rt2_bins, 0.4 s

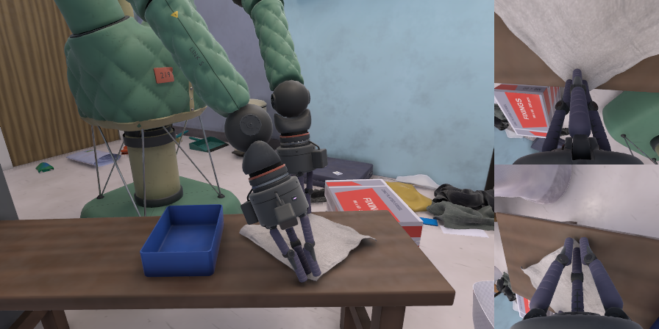R 718 -250 349, 45 -4 -89, -30 -95 -11, 13. L 618 -68 346, 17 -7 -98, -46 -89 -1, 14. Camera 897 -624 674, -58 75 -33, 80 60 -5

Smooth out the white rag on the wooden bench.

0 128 127 128 128 128 128 221 128 128 128 128 128 128 219
